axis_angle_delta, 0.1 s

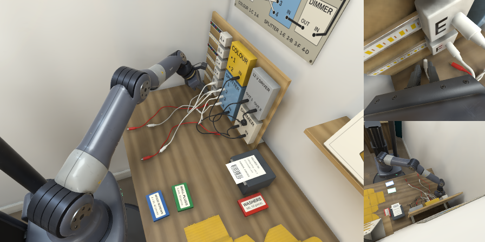R 659 446 38, 63 -16 -76, -24 -97 0, 20. Base. Camera 267 -258 719, 24 61 -76, 94 -33 2

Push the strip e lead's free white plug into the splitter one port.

position: 0.8 -0.3 -1.4; rotation: 0.74 0.38 -0.56 0.4
base: 0.0 0.0 0.0
